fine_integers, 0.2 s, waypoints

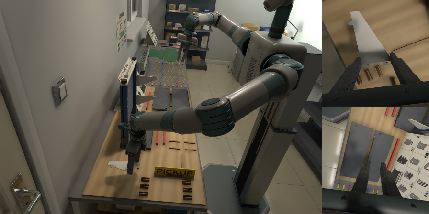R 463 -370 372, 19 6 -98, 96 18 19, 25. L 665 361 89, 9 2 -100, -22 -97 -4, 73. Base. Camera 551 1063 861, 1 -85 -53, -100 -6 7
46265,-36976,37166,19327,23250,2486,2512,66540,36142,8885,-30902,3548,-1440,7315,0,0,0

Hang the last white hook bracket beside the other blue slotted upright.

46803,-30388,35039,21846,21702,2558,2512,63134,35008,10982,-30266,5083,-4298,6316,5,4,-5
